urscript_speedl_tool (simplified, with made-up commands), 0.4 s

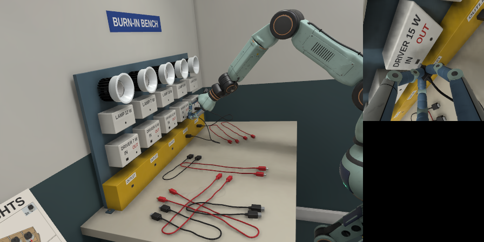R 5 336 1291, -75 59 30, 55 81 -23, 9, tips 0 -7 144, 14 5 145, -15 5 145. Base. Camera 1298, -3 27 96, 99 13 0

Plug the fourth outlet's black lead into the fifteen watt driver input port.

speedl(in_tool([0.000, -0.016, 0.024, 0.00, 0.00, 0.00]), a=5)
rq_move(231)
set_thumb([0.000, 0.000, 0.000])
set_index([0.000, 0.000, 0.000])
set_middle([0.000, 0.000, 0.000])
set_base([0.000, 0.000, 0.000])
